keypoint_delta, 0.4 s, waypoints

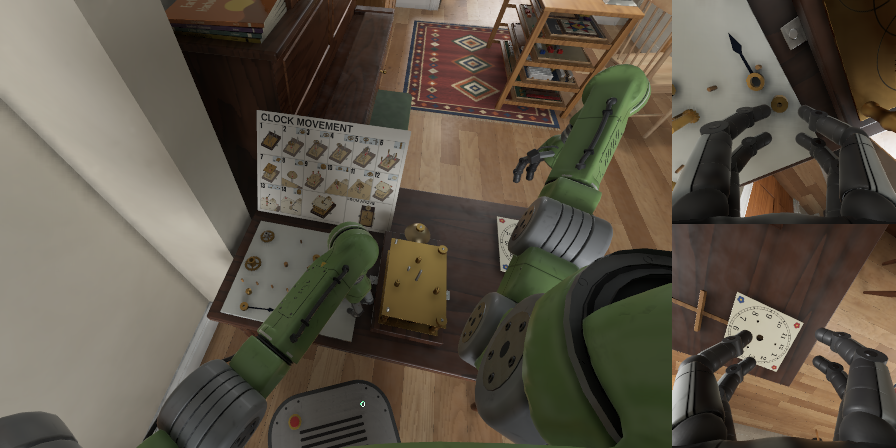R 485 542 474, 0 100 0, -21 0 98, 69, tips 18 -43 146, 18 43 147, -18 43 147, -18 -43 147. L 28 704 259, 0 100 -1, 74 0 -68, 29, tips 18 23 147, 18 -23 147, -18 -22 147, -18 23 147. Base. Camera 746, 0 82 57, 100 0 0

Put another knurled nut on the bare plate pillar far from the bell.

R500500500501500495499500504i500500500m500500500r500500500 L498518505508501501494501499t500501500i500500501m500501501r500499500 B500500500
